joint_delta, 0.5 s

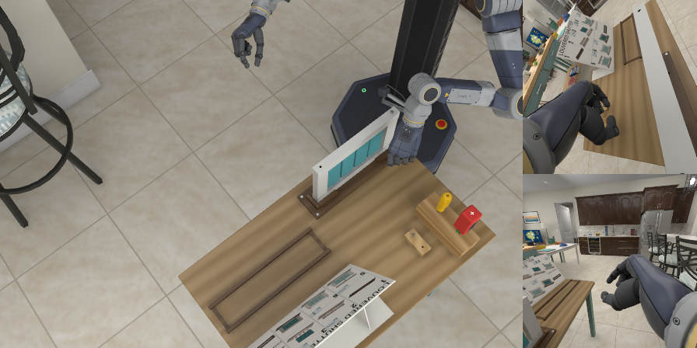R joints 95 35 -67 120 53 -51 32, 501 -322 362, 63 46 -63, 78 -45 44, 9, tips 15 30 124, 15 64 125, 6 43 75, -10 40 66, -22 39 60. L joints 42 49 -74 107 23 -93 46, 496 153 208, -5 6 -100, -100 -4 4, 9, tips 17 -29 106, 18 -64 108, 7 -43 74, -10 -41 66, -21 -39 59. Torso joints 611. Base. Camera 1286 308 1779, -32 -27 -91, -51 86 -8

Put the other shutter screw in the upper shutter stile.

R502498499500500501498500t500500500i500500500m500500500r500500500l500500500 L419509531257413566612501t500500500i500501500m500500500r500499499l500500500 B500500500
